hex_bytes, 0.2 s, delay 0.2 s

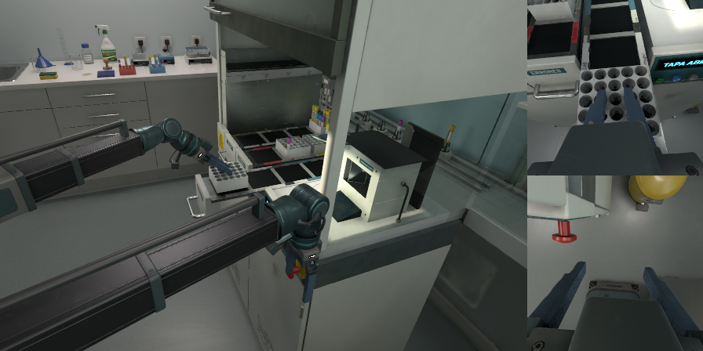R 105 629 536, 0 100 0, 38 0 -93, 80. L -102 551 937, 69 67 28, 38 -1 -93, 24. Camera 1525, 2 52 85, 100 -4 0

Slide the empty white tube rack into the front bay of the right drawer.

8037FE86D8008008000007AC800854800800800FFF
